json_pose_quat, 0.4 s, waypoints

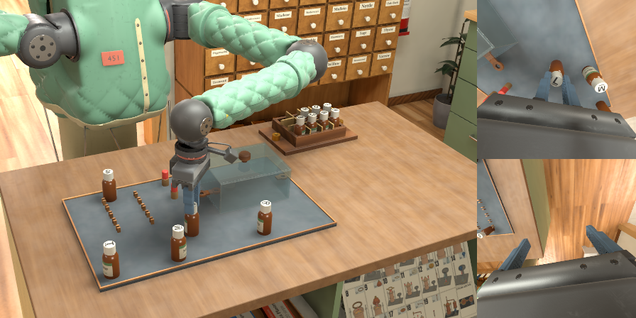R 598 -619 283, 0 0 -100, 0 -100 0, 110. L 810 -158 90, 0 0 -100, 63 -78 0, 22. Base. Camera 1794 -727 861, -71 50 -50, 56 83 4
{"right": {"position": [0.598, -0.619, 0.283], "rotation": [0.001, -1.000, 0.000, 0.001], "gripper": 0.110}, "left": {"position": [0.810, -0.158, 0.090], "rotation": [0.001, -0.943, -0.332, -0.002], "gripper": 0.022}, "base": [0.000, 0.000, 0.000]}

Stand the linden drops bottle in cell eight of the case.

{"right": {"position": [0.598, -0.619, 0.284], "rotation": [0.000, -1.000, 0.000, 0.002]}, "left": {"position": [0.766, -0.077, 0.203], "rotation": [0.000, -0.943, -0.333, -0.002], "gripper": 0.001}}
